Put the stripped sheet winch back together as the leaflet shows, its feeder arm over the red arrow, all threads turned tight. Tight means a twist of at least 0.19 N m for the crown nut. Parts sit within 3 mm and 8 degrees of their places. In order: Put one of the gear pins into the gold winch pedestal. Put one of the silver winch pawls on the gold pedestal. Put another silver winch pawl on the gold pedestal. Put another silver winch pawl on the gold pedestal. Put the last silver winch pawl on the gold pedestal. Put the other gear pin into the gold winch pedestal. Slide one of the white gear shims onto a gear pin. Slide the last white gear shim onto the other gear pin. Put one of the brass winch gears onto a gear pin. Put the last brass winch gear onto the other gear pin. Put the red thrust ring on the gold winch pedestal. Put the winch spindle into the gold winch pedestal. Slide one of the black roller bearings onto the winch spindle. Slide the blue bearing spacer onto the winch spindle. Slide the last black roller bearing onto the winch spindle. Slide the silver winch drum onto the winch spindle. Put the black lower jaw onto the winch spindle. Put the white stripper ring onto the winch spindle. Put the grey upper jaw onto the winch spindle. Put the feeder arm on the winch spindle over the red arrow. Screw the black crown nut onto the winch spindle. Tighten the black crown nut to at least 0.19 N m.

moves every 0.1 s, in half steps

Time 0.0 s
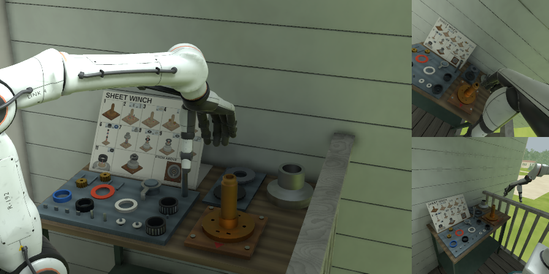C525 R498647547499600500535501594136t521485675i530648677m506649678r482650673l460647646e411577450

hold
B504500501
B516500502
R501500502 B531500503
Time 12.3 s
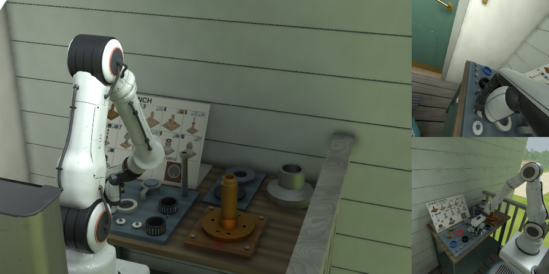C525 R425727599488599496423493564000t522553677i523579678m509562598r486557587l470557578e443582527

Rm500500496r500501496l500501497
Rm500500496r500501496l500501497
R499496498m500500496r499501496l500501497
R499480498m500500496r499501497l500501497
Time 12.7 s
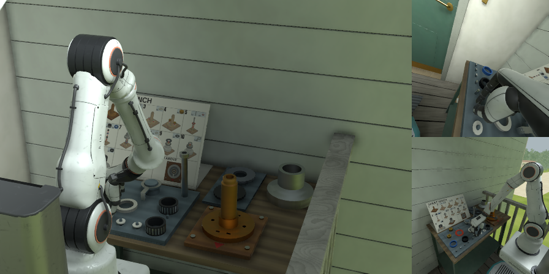C525 R425726599488599496423493564000t522553677i523579678m509562593r486558582l470558575e443582527

R503462496501502502500
R520452491501508502500t501510497m500501497r500502498l500501499
R542454485500514500500
R571454473500526500500
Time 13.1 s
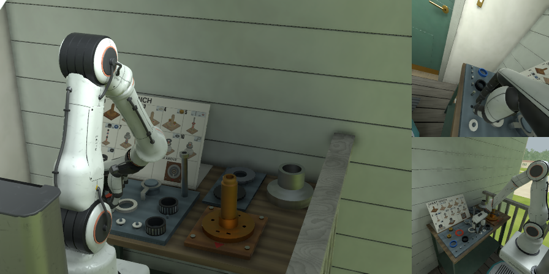C525 R430717598487599497427492568000t522553677i523579678m509563589r486560580l469559573e441579518

R600458464498536501500
R622468454498544501500
R629482451497548499500
R630494448495550498500
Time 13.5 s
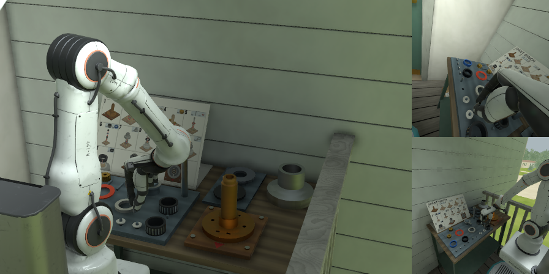C525 R453710590485599502452491587000t522553677i523579678m509563589r486560580l469559572e439577505

R630498448494552496500
R628502447494552496500
R630502444496554495500
R630504444496558497500
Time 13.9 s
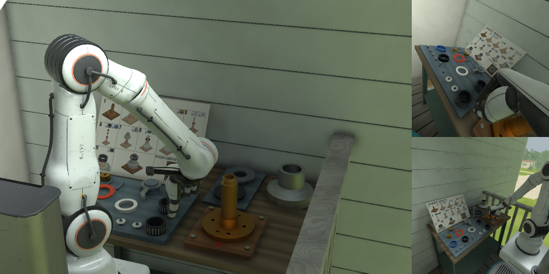C525 R481710579486599506489492599000t522553677i523579678m509563589r486560580l469559572e439577501

R631504446497560499500
R633504454498560501500
R632506467498560501500
R623508494498546501500
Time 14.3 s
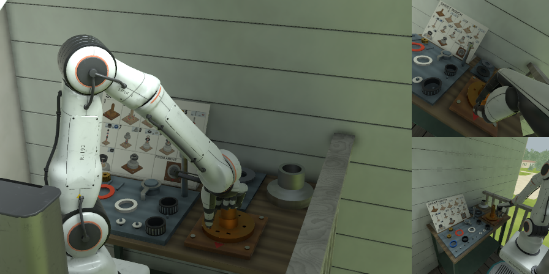C525 R506711571486598512528493596000t522553677i523579678m509563589r486560580l469559572e445577502

R612510523499530498500
R590518555497510495500
R566522575495494489500
R539528574494484487500
